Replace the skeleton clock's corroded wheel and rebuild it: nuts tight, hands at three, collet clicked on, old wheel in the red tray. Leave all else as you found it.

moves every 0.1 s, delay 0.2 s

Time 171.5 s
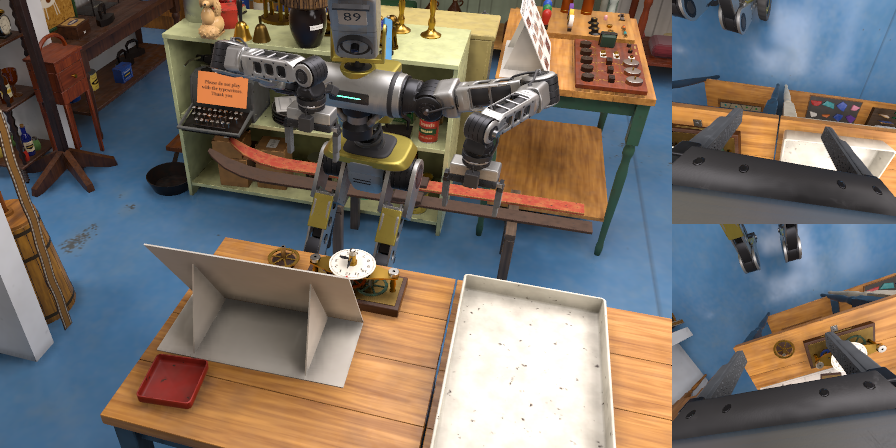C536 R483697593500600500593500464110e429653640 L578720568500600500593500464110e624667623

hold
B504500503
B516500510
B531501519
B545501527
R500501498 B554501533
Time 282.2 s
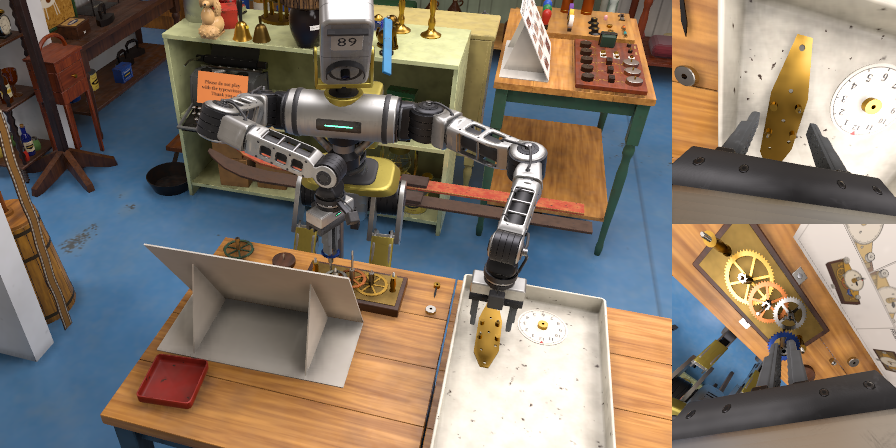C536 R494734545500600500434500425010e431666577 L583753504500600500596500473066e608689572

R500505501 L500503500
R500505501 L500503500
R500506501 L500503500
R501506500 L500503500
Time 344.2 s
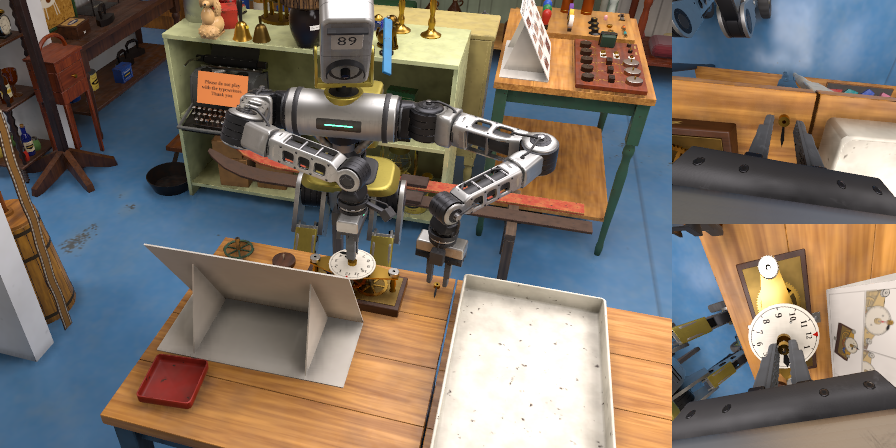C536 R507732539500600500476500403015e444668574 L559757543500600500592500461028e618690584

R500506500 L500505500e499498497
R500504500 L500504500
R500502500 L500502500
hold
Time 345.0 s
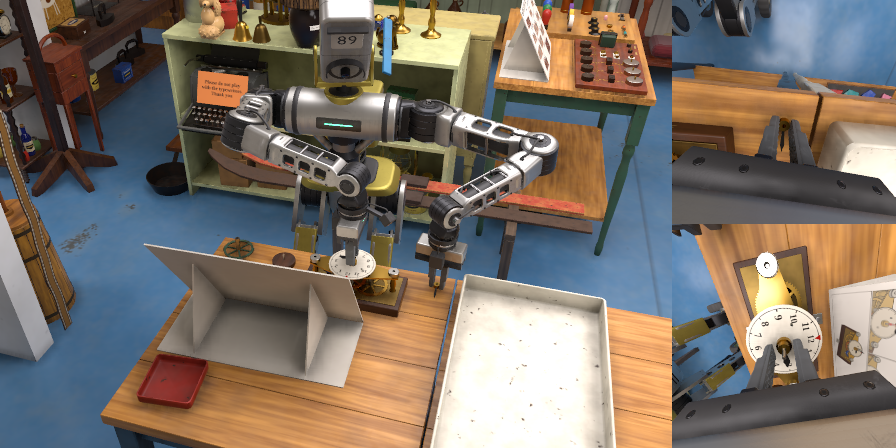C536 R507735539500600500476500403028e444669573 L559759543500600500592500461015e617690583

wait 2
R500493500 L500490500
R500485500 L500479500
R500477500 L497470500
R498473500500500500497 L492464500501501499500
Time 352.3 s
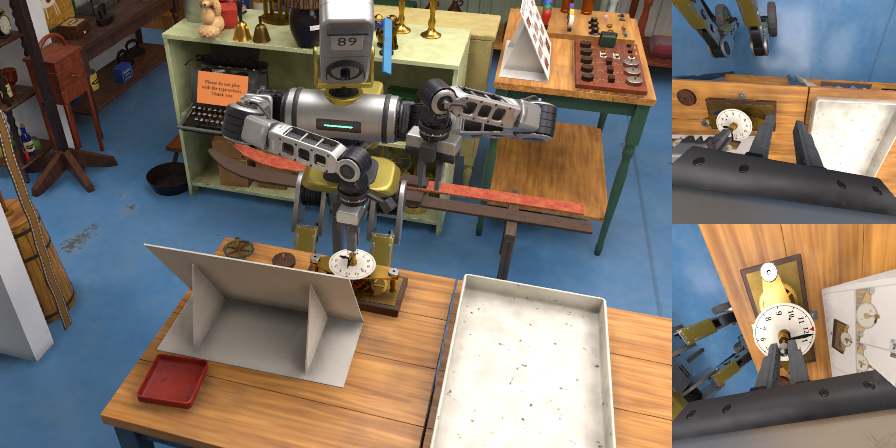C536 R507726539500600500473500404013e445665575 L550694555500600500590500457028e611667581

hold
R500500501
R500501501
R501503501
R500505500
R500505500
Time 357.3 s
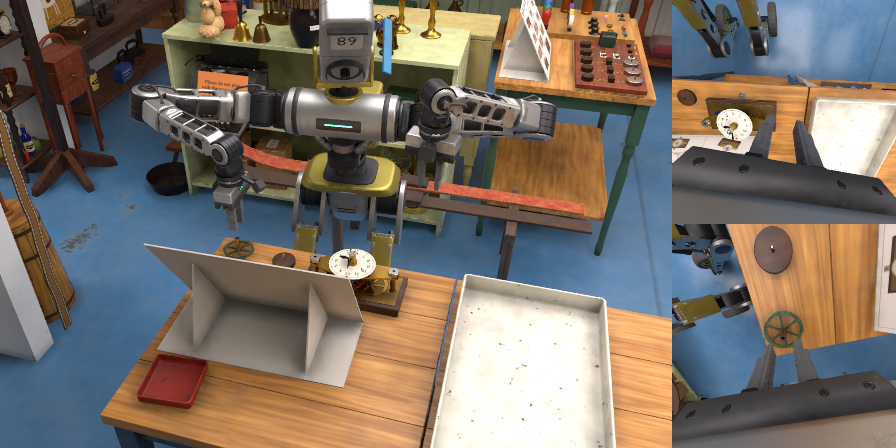C536 R433741577501600500473500404026e377676622 L550694555500600500590500457028e611667581

R500507500
hold
hold
R501506500
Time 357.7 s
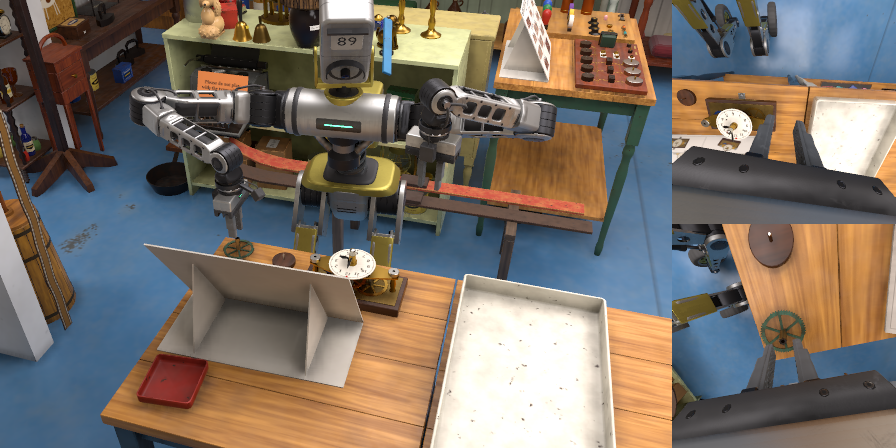C536 R433745577500600500473500404026e377678621 L550694555500600500590500457028e611667581

R501513501
R501517501
R500517500
R500512500
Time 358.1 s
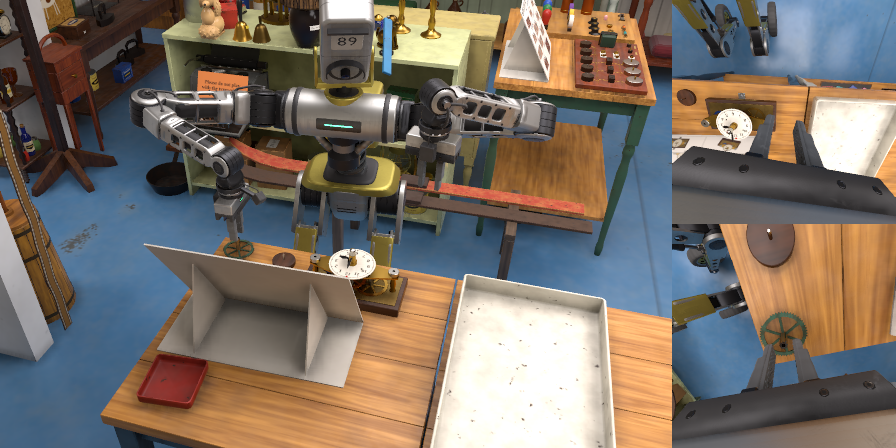C536 R433749577500600500473500404026e377679620 L550694555500600500590500457028e611667581

R500506500
hold
hold
R500500500500500500474
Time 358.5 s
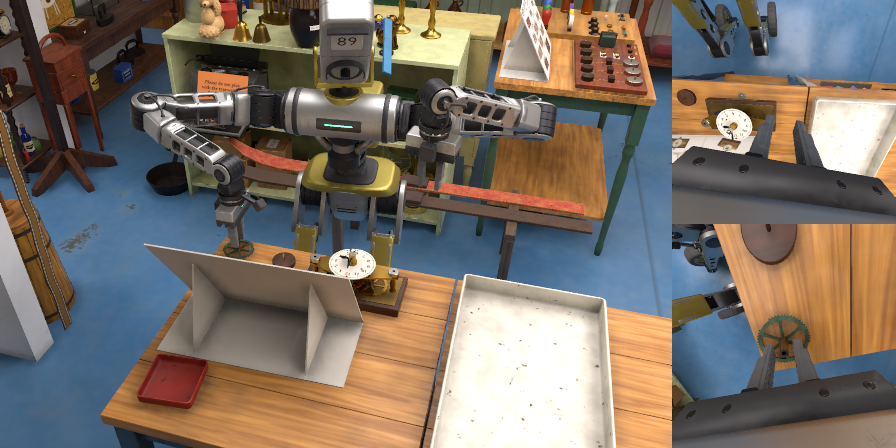C536 R433753578500600500473500404026e377681620 L550694555500600500590500457028e611667581

hold
hold
hold
hold
hold
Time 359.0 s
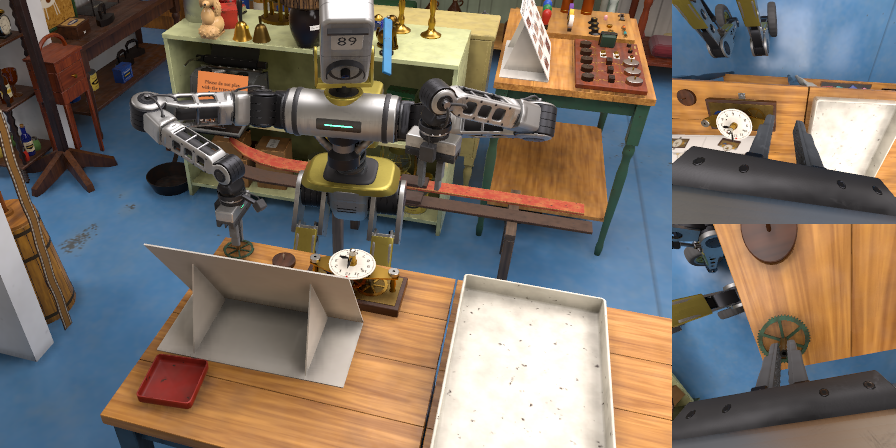C536 R433753578500600500473500404011e377681620 L550694555500600500590500457028e611667581

R500490500
R500479500
R501469500
R503463499
R508456499e505480498
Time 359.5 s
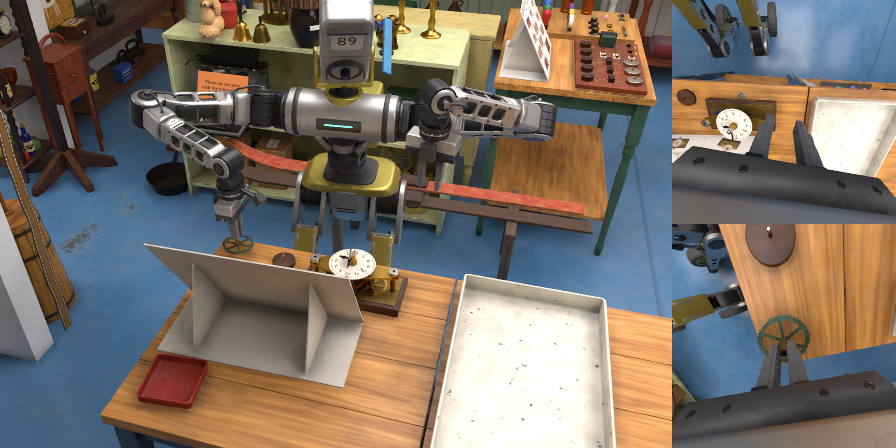C536 R433745577500600500473500404011e377678621 L550694555500600500590500457028e611667581

R512452498e508476494
R517451497e511475489
R521453496e514475485
R525456496e517473483
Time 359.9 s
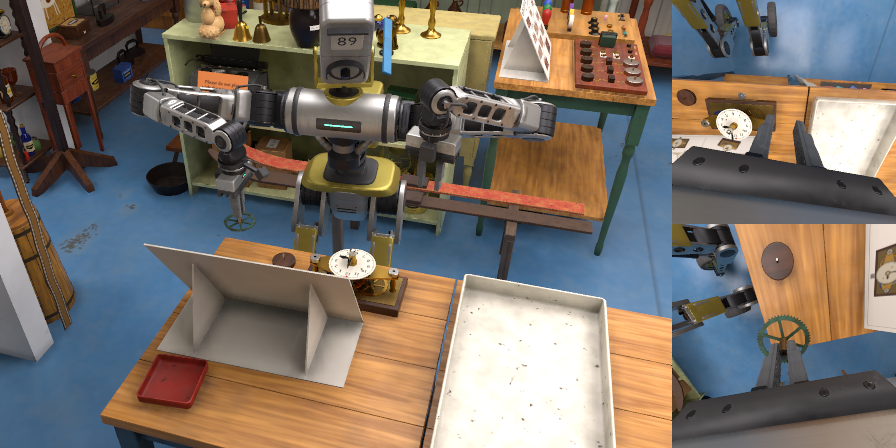C536 R438725577500600500473500404011e380669619 L550694555500600500590500457028e611667581

R528458495500499500500e521473481
R532460494e524472480
R535462494
R537464494
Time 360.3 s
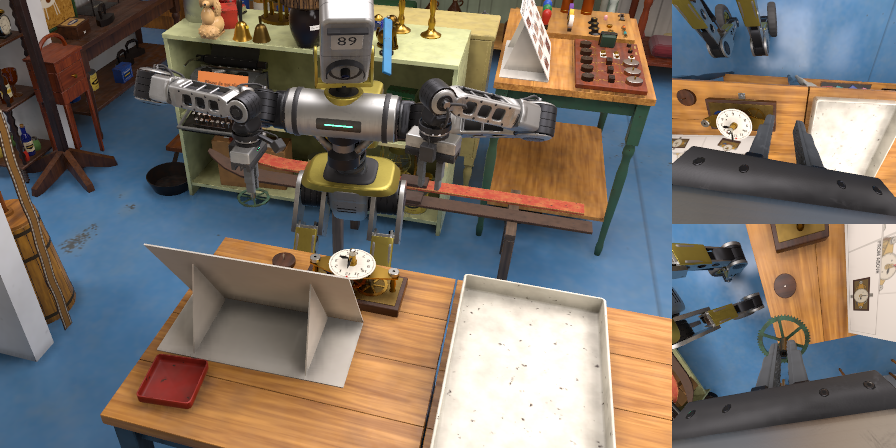C536 R450706575500600500474500403011e388657611 L550694555500600500590500457028e611667581

R538466493
R540468492
R542470493500499500500e539477484
R542473493e540479487
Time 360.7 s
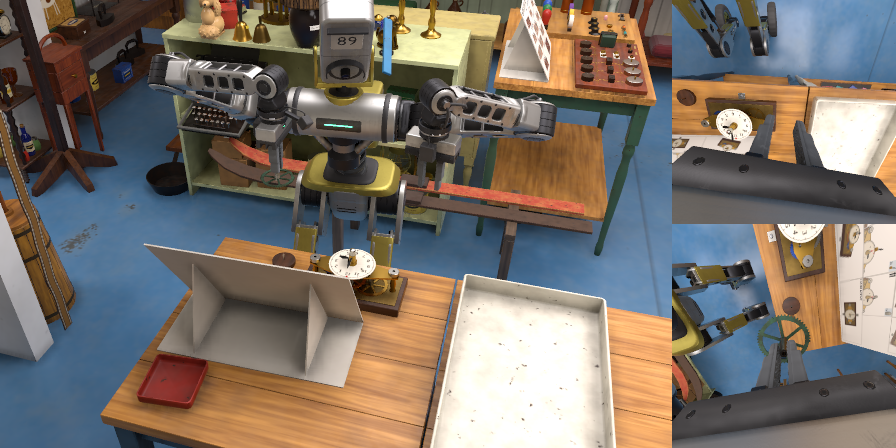C536 R467691572500600500474500403011e403647603 L550694555500600500590500457028e611667581

R540476493e539483488
R532483494e531489490
R523489496e522493494
R512495498
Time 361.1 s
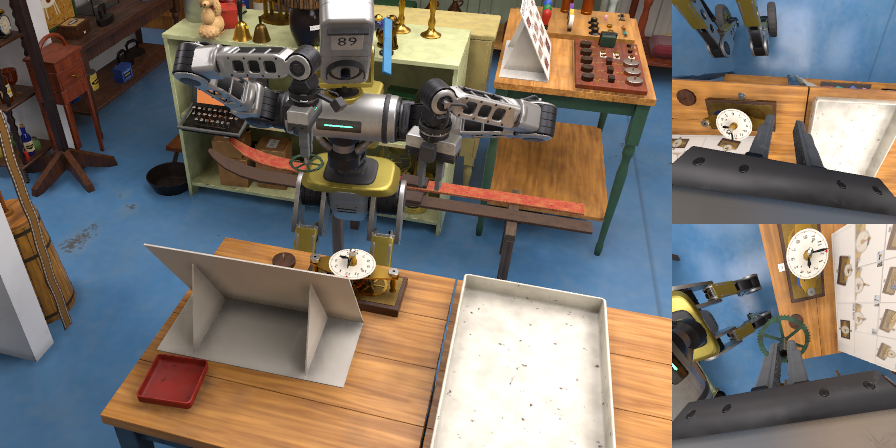C536 R484681570500600500475500403011e419639598 L550694555500600500590500457028e611667581

hold
hold
hold
hold
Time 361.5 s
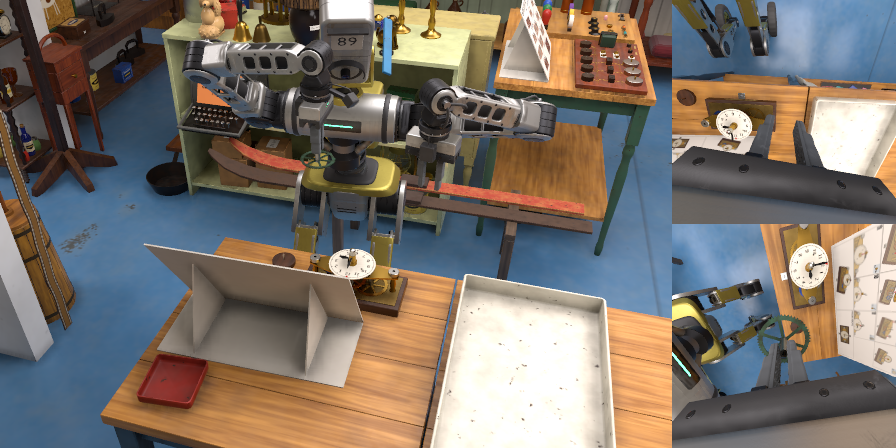C536 R487680569500600500475500403011e422638597 L550694555500600500590500457028e611667581

hold
B495500500
B490500500
R500499501 B490500500
B496500498
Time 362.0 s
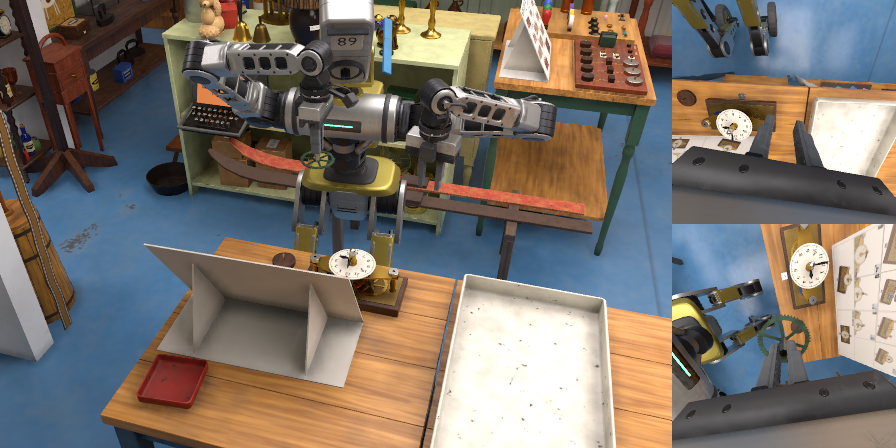C536 R487680571500600500475500403011e422638599 L551695557500600500590500457028e612667583

B500500494
B501500488
B500500481
B500500474
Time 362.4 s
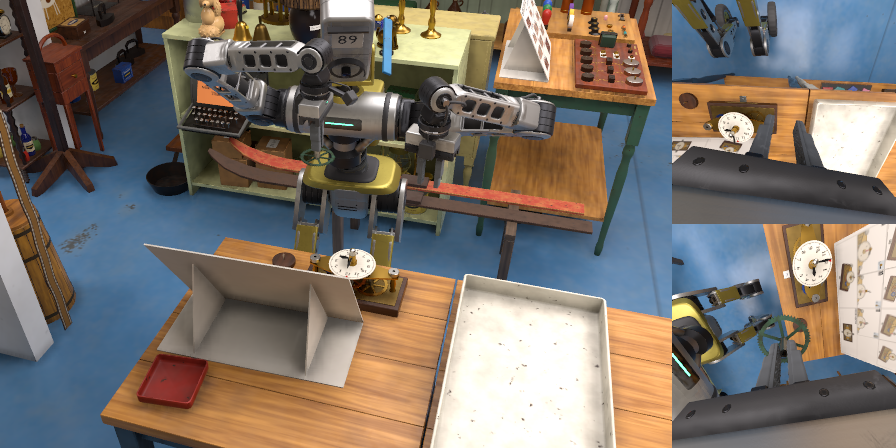C536 R486680572500600500473500404011e421638602 L549695557500600500589500455028e611667583

B500500468
B500500462
L499500500 B500500456
B500500451
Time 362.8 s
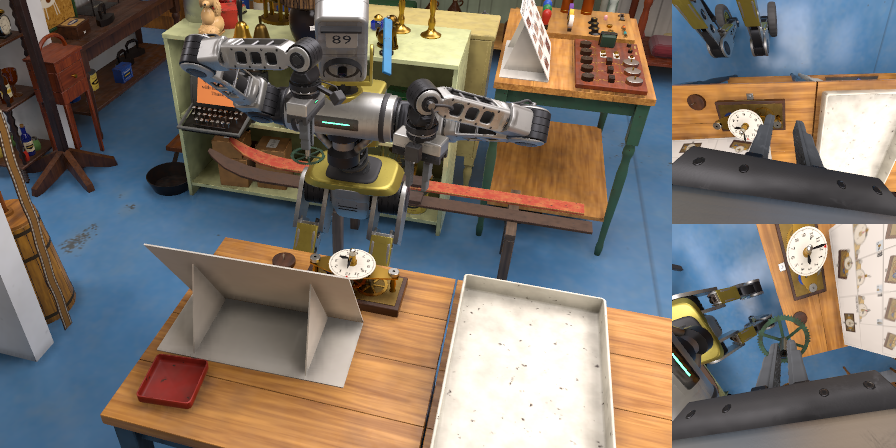C536 R479680574500600500464500407011e417638610 L540694553500600500585500447028e604667573

R499500500 B500500446
B500500440
B500500435
B500500432
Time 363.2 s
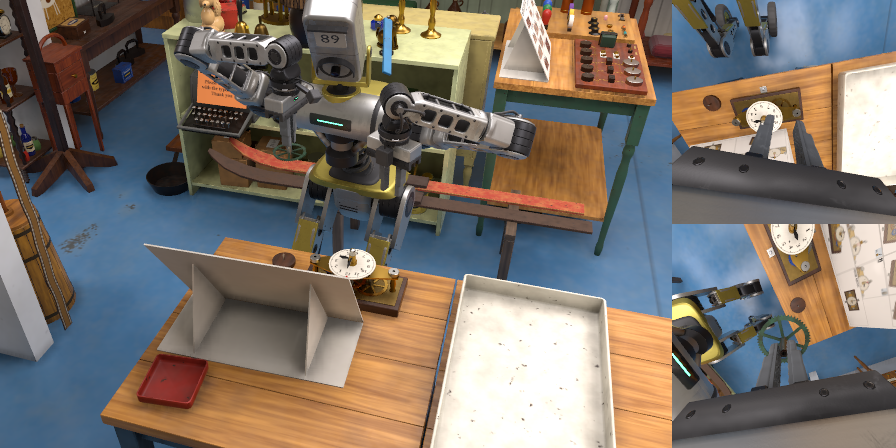C536 R466680579500600500450500414011e412639624 L524694549500600500575500434028e590667558

B500500428
B500500425
B500500421
B500500419
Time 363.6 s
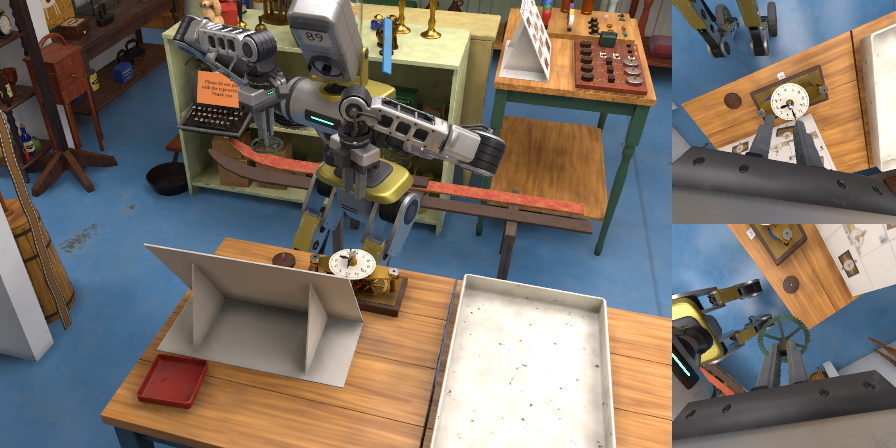C536 R452680589500600500432500426011e408639645 L502694547500600500559500420028e568667541

R500499501 B500500417
B500500416
B500500415
R500500500 B500500415
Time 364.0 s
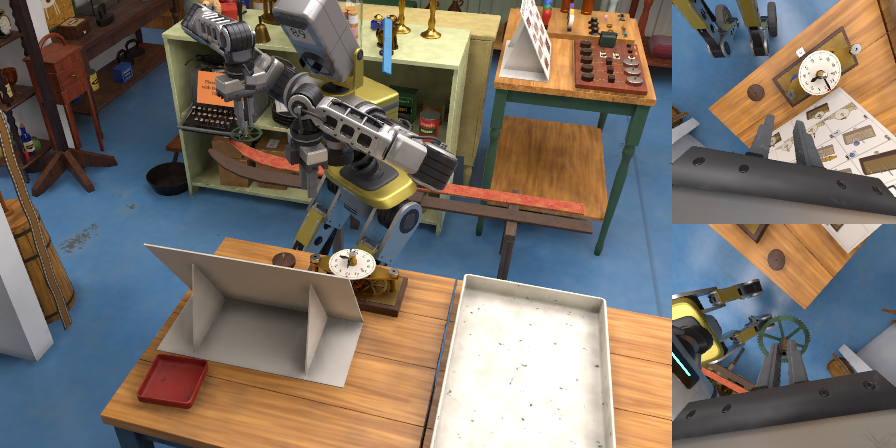C536 R439680604500600500416500445011e410638669 L476694551500600500538500407028e539667529

B500500415
B500500415
B500500416
B500500418
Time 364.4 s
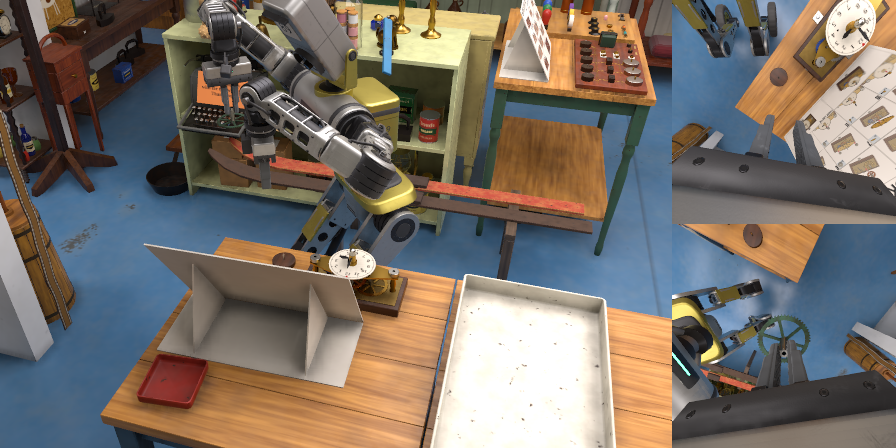C536 R429680622500600500405500468011e417639692 L452694561500600500513500401028e507667524

B500500420
B500500423
B500500426
B500500430
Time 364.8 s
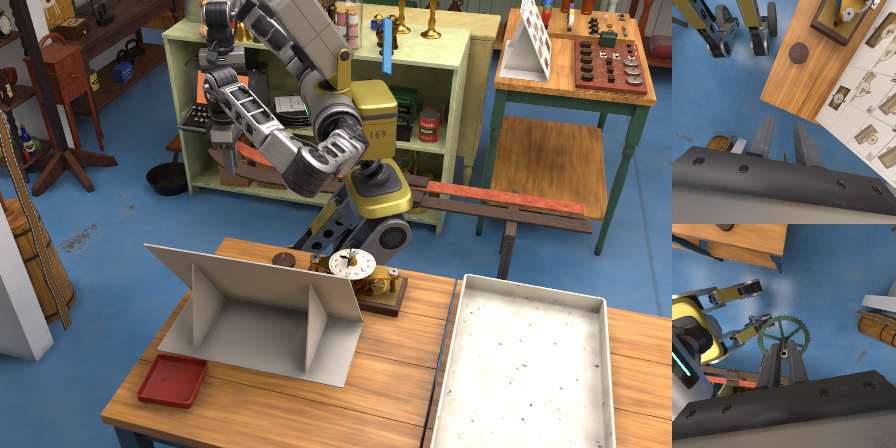C536 R424680641500600500400500492011e430639712 L432694576500600500489500401028e476667527

B500500434
B500500438
B500500442
B500500447
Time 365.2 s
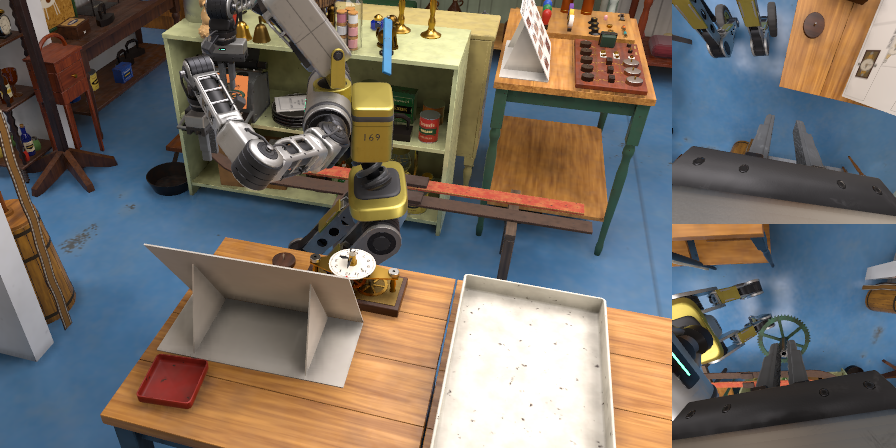C536 R424680657500600500401500512011e444639725 L418694592500600500469500405028e452667535

B500500453
R500500499 B500500459
B500500465
B500500472
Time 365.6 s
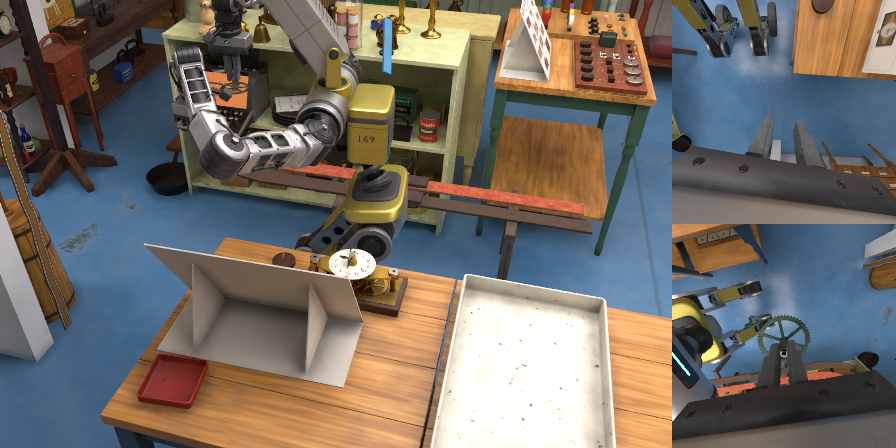C536 R426680669500600500404500527011e455638733 L411694605500600500455500410028e436667544

B500500478
L500500499 B500500484
B500500490
B501500497
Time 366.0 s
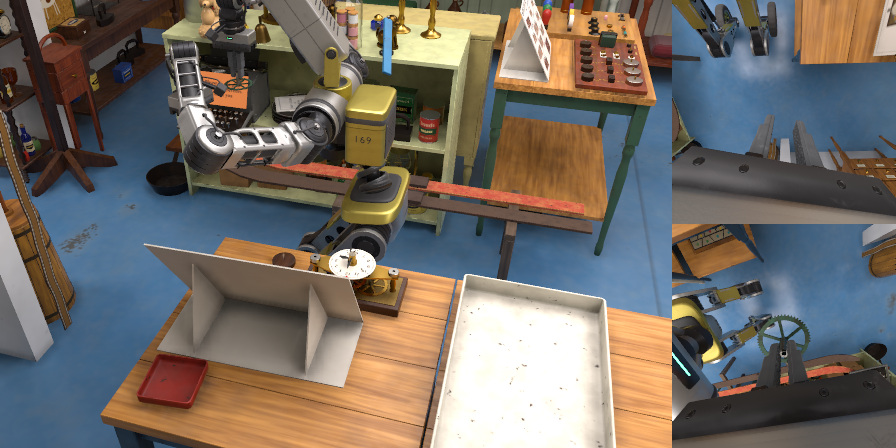C536 R427680674500600500406500533011e461638736 L408694612500600500449500414028e428667549

B509500500
B521500500
B534500500
B546500500
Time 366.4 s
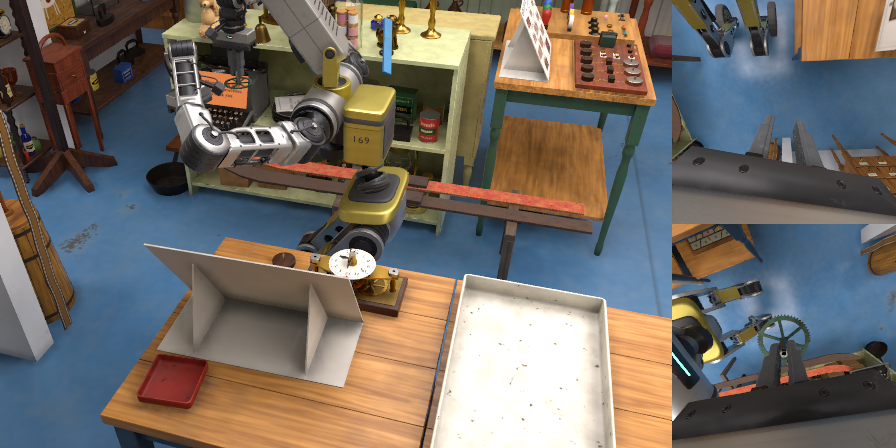C536 R426679675500600500406499534011e460638737 L406694613500600500449500414028e427667549

R499500500 B555500500
B560500499
R499500500 B563500499
B563500500
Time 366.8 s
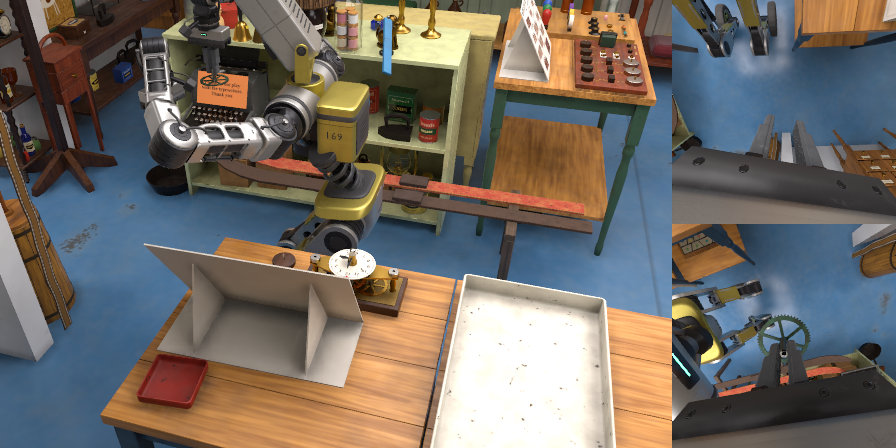C536 R402680682500600500406500534011e436638743 L382694619500600500449500414028e403667556

B560500500
B554500500
B546500499
B535500500
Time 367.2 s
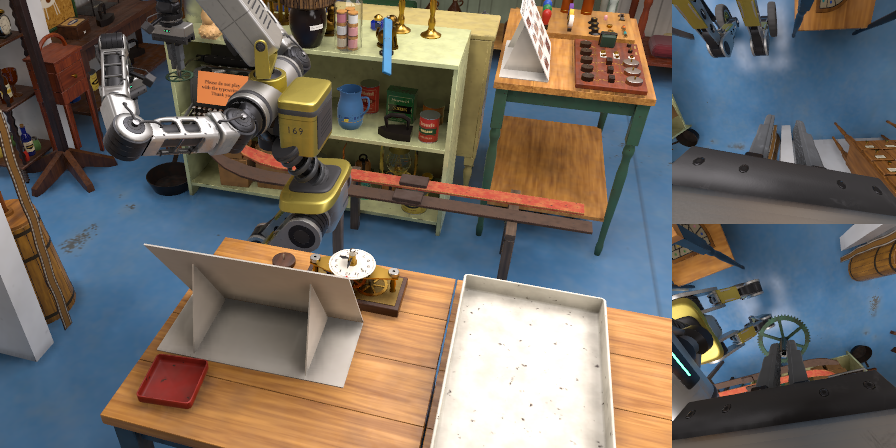C536 R377680689500600500406500534011e411638750 L357695627500600500449500414028e377667563

B523500500
L502499499 B510500500
B503500503
B503500509
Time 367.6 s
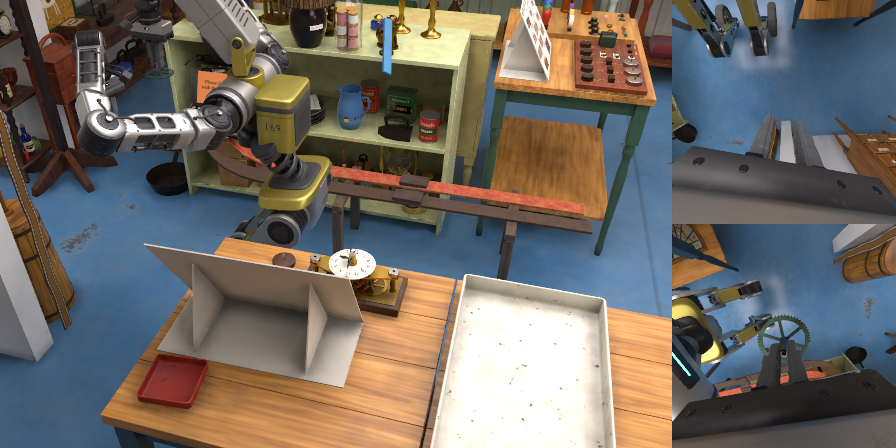C536 R366680692500600500406500534011e400638754 L346695630500600500449500414028e367667566

B507500515
B512500522
B517500529
B520501536
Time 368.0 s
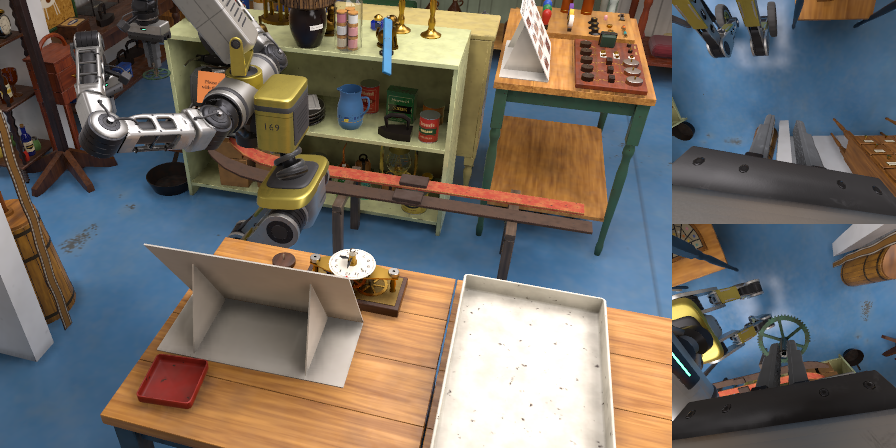C536 R363680689500600500405500530011e395638752 L346694626500600500452500412028e369667564

R499500499 B523501541
L500500499 B526501547
B529501553
B532502558
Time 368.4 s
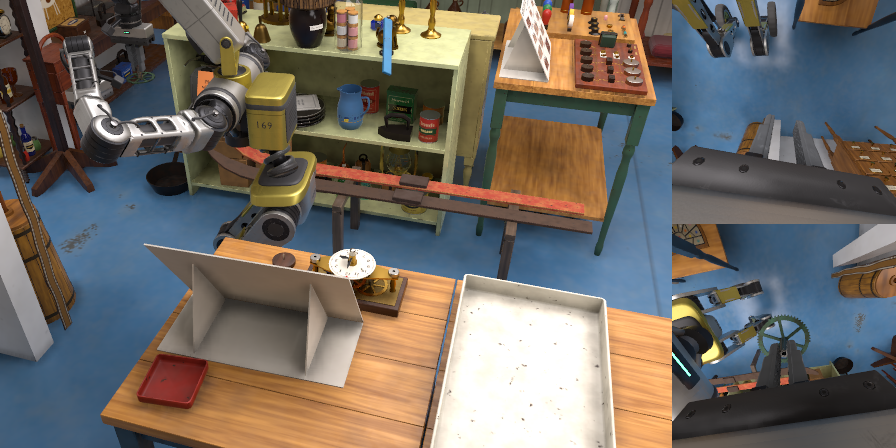C536 R351680681500600500402500518011e375638748 L342694617500600500463500407028e372667557

B534502563
B536502567
B538502571
B541503575
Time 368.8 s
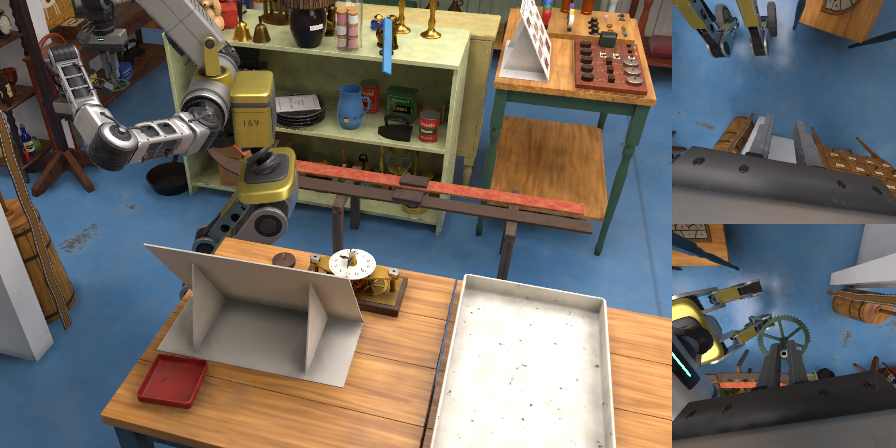C536 R336680666500600500400500500011e347638736 L339694601500600500481500402028e380667549

R500500499 L501501499 B542503578
B543503581
B544504583
B546504584
